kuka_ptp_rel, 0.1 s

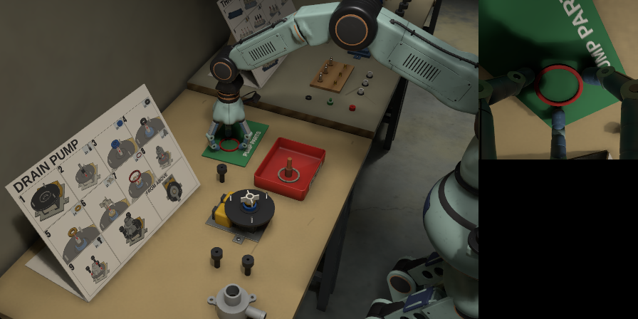R joints -11 53 65 -2 54 -115, 609 125 20, 0 0 -100, -60 80 0, 62, tips 0 -39 146, 33 19 146, -34 20 146. Torso joints 272. Base. Camera -73 1094 976, 42 -63 -65, -83 -56 1

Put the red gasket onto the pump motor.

GRIP(53.3)
SET_thumb({thumb_x 0.0, thumb_y 0.9, thumb_z 0.0})
